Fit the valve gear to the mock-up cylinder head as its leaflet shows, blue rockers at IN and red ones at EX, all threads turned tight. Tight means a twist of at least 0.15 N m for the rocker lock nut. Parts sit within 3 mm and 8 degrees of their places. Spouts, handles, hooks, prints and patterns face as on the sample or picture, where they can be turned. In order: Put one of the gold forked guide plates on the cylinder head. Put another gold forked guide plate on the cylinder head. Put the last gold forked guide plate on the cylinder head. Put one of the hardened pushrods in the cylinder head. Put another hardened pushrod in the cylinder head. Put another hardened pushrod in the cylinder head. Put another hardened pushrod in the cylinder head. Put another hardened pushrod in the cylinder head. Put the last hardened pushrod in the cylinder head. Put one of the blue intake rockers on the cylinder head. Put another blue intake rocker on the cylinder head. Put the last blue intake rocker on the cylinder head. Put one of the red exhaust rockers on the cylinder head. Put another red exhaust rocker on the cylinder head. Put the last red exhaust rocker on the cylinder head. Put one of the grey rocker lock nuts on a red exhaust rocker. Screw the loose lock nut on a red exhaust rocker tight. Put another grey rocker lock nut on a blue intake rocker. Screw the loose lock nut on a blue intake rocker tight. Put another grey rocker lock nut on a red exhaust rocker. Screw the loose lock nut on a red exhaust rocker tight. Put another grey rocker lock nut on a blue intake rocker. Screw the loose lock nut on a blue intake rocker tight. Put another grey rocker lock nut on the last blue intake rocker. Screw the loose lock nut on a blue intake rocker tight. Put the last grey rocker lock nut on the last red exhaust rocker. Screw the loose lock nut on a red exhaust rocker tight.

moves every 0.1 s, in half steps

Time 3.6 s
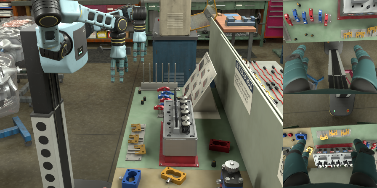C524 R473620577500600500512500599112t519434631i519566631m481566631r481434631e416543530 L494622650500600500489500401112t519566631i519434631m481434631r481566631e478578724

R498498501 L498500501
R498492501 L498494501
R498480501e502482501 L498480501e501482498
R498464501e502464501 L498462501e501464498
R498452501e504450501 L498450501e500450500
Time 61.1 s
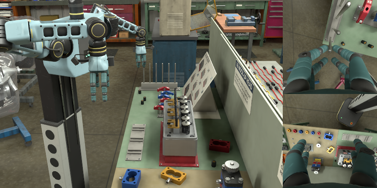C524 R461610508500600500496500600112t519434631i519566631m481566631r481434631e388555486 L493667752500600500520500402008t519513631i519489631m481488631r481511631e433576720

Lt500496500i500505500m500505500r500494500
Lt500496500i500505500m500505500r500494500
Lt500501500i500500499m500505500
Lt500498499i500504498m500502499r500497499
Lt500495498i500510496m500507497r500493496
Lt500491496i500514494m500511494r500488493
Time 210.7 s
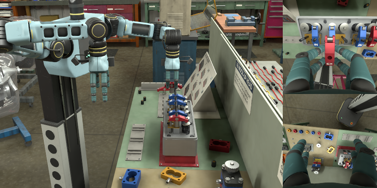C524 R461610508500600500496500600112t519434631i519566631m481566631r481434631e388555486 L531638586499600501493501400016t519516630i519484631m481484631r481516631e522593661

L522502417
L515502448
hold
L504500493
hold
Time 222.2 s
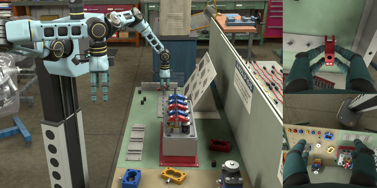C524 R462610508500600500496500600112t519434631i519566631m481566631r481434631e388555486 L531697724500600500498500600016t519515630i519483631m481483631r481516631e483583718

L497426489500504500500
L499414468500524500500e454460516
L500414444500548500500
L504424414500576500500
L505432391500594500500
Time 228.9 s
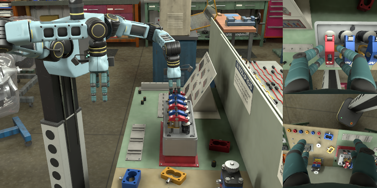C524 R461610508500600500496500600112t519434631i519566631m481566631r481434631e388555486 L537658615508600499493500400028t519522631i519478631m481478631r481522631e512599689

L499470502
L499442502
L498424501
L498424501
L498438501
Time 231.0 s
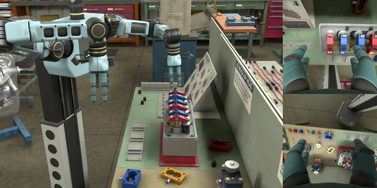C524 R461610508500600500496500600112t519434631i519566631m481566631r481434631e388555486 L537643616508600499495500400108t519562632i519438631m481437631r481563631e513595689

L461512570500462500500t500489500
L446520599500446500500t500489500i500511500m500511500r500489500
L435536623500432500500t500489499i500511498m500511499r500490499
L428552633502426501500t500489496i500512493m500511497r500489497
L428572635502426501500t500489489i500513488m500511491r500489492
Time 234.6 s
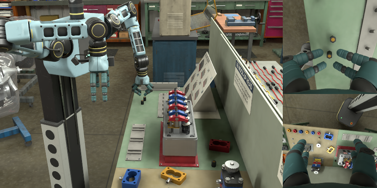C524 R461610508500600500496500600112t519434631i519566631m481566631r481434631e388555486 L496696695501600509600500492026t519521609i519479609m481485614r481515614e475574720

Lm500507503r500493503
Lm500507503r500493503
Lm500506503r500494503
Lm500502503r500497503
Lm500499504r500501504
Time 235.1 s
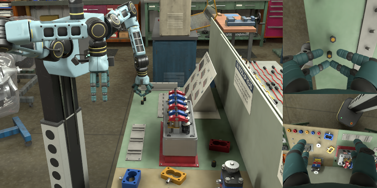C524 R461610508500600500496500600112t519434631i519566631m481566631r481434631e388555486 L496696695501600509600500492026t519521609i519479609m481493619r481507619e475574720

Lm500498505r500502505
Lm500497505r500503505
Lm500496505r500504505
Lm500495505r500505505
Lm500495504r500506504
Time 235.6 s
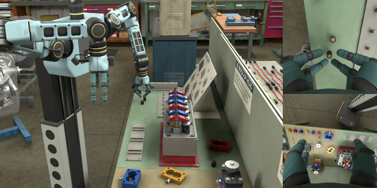C524 R461610508500600500496500600112t519434631i519566631m481566631r481434631e388555486 L496696695501600509600500492026t519521609i519479609m481488626r481512626e475574720

Lm500494504r500506504
Lm500494504r500506504
hold
hold
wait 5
L498508501500502500500
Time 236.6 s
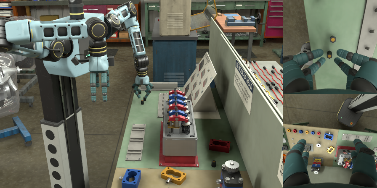C524 R461610508500600500496500600112t519434631i519566631m481566631r481434631e388555486 L496696695500600509600500492026t519521609i519479609m481480631r481520631e475574720

L498518499
L496534499
L498546499500502500500
L498544499
L498534499
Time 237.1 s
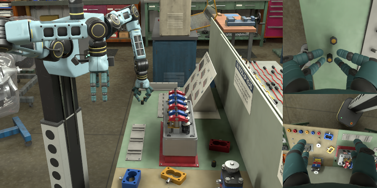C524 R461610508500600500496500600112t519434631i519566631m481566631r481434631e388555486 L496703695500600509600500490026t519521609i519479609m481480631r481520631e479579719

L498520501
hold
hold
hold
hold
Lm500507500r500493500
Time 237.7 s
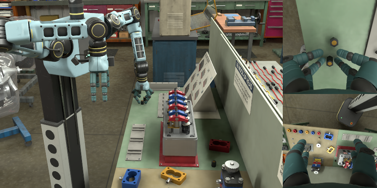C524 R461610508500600500496500600112t519434631i519566631m481566631r481434631e388555486 L495705695500600509600500490026t519521609i519479609m481481631r481519631e480581719

hold
hold
Lm500504500r500496500
Lm500507499r500494499
Lm500509498r500491498
L498500499m500511497r500489497
Lm500512495r500487495
Lm500513494r500486494
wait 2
L498486499
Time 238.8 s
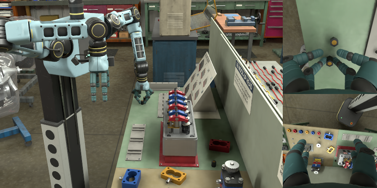C524 R461610508500600500496500600112t519434631i519566631m481566631r481434631e388555486 L495705695500600509600500490026t519521609i519479609m481486632r481514632e480581719

L499470498
L503444484500496500500
L510422465500492500500
L521408429500480500500
L531402392500468500500
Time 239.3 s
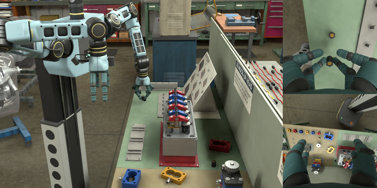C524 R461610508500600500496500600112t519434631i519566631m481566631r481434631e388555486 L497695690500600509600500494026t519521609i519479609m481486632r481514632e476575720

L539402366500458500500
L543402350500454500500
L548402343500454500500
L548402341500454500500
L546402341500454500500
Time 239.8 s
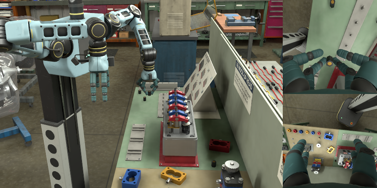C524 R461610508500600500496500600112t519434631i519566631m481566631r481434631e388555486 L506676662498600509597500524026t519521609i519479609m481486632r481514632e483581718

L546402341500452500500
L547402339498452499500e617558413
L547404339498452499500e620546393
L547406337500452500500
L548412335500452500500
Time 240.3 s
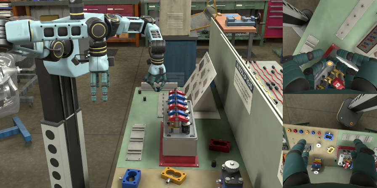C524 R461610508500600500496500600112t519434631i519566631m481566631r481434631e388555486 L515657630495600508584500554026t519521609i519479609m481486632r481514632e505593701

L549422331500452500500
L548436328499450498500
L548452328499448498500
L547466330499448498500
L542482348498454499500
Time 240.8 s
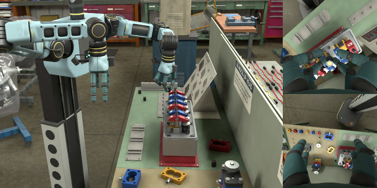C524 R461610508500600500496500600112t519434631i519566631m481566631r481434631e388555486 L525645596493600506561499579026t519521609i519479609m481486632r481514632e521596669

L535494371498462499500
L527500408497472497500
L517502440497482497500
L510502472
hold
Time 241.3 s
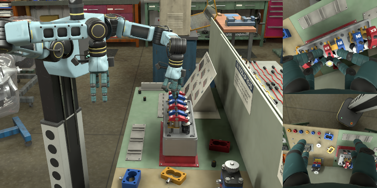C524 R461610508500600500496500600112t519434631i519566631m481566631r481434631e388555486 L530644577492600505545499590026t519521609i519479609m481486632r481514632e522596650

hold
hold
hold
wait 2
L498500506
hold
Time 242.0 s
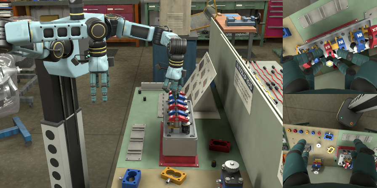C524 R461610508500600500496500600112t519434631i519566631m481566631r481434631e388555486 L531644577492600504544500590026t519521609i519479609m481486632r481514632e522596650

hold
hold
hold
L499504504
L497510503
L497518503
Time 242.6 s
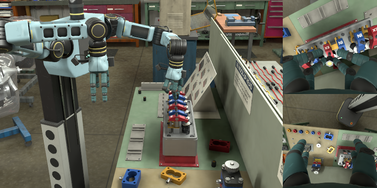C524 R461610508500600500496500600112t519434631i519566631m481566631r481434631e388555486 L531645577492600504544500590026t519521609i519479609m481486632r481514632e522596650

L497524503
L499528502
L499528502
L499524502
L497518503
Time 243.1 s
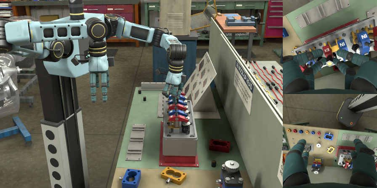C524 R461610508500600500496500600112t519434631i519566631m481566631r481434631e388555486 L531651577492600504544500590026t519521609i519479609m481485632r481514632e521598650

hold
hold
L499502502
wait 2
L502502507500532500500
L505502510500566500500
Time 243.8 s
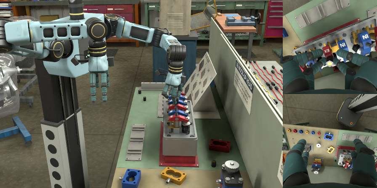C524 R461610508500600500496500600112t519434631i519566631m481566631r481434631e388555486 L531651577493600504547500588026t519521609i519479609m481486631r481514632e521599650

L510502515500608500500
L516502515500634500500
L519502514500652500500
L522502509500660500500
L524502503501662498500
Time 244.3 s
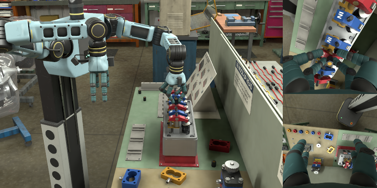C524 R461610508500600500496500600112t519434631i519566631m481566631r481434631e388555486 L534651579498600508598500522026t519521609i519479609m481486631r481514632e522596651

L523502498501664498500
L521502493501664498500
L518502489502664499500
L515502484501664498500
L510502480501664498500
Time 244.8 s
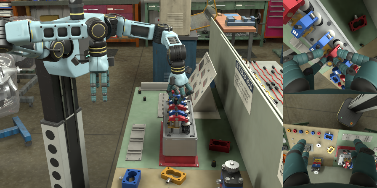C524 R461610508500600500496500600112t519434631i519566631m481566631r481434631e388555486 L538651578507600505563500422026t519521609i519479609m481486631r481514632e523593650

L506502479500664500500
L500502477500664500500
L494502477500664500500
L489502480498664499500
L484502483498664499500
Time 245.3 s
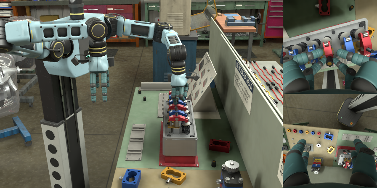C524 R461610508500600500496500600112t519434631i519566631m481566631r481434631e388555486 L539652573507600497458500409026t519521609i519479609m481485631r481513631e523591650

L479502486498664499500
L476502491498664499500
L474502497500664500500
L475502501500664500500
L475502507500662500500
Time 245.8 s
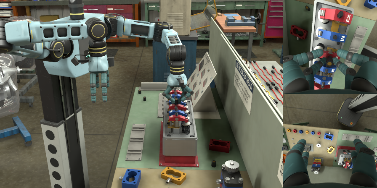C524 R461610508500600500496500600112t519434631i519566631m481566631r481434631e388555486 L535652570500600492400500498026t519521609i519479609m481485631r481513631e523590650

L476502512499662502500
L479502517499660502500
L484502518499646502500
L488502519499624502500
L494502515499584502500
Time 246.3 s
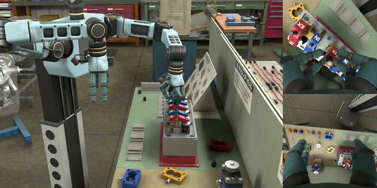C524 R461610508500600500496500600112t519434631i519566631m481566631r481434631e388555486 L531652572493600496447500585026t519521609i519479609m481485631r481513631e523590650

hold
hold
L499502504500506500500
hold
hold
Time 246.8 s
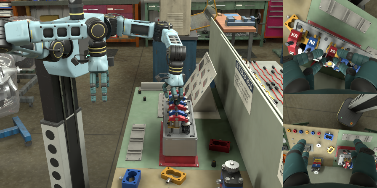C524 R461610508500600500496500600112t519434631i519566631m481566631r481434631e388555486 L530652573492600497465500594026t519521609i519479609m481486631r481514631e523590650

Lm500492500r500509500
Lm500489500r500509499
Lm500490499
L499498504m500495500r500505500
Lm500502500r500500501
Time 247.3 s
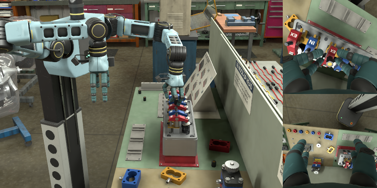C524 R461610508500600500496500600112t519434631i519566631m481566631r481434631e388555486 L530652573492600497465500594026t519521609i519479609m481476631r481522631e523590650

Lm500504500r500498500
hold
hold
Lr500499500
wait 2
L501494498500472500500
